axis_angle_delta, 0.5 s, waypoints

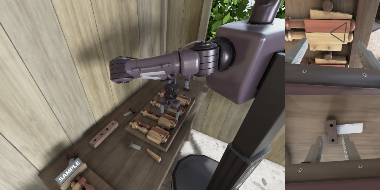R 541 -176 861, 1 0 -100, 58 -81 0, 38. L 261 208 916, 0 0 -100, -90 -44 0, 94. Base. Camera -259 608 1546, 74 -32 -59, -43 -90 -6

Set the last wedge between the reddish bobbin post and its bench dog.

right position: -0.1 0.1 0.1
left position: -10.8 15.8 -0.3; rotation: 0.00 0.12 -0.99 3.8; gripper: 11.0
base: 0.0 0.0 0.0
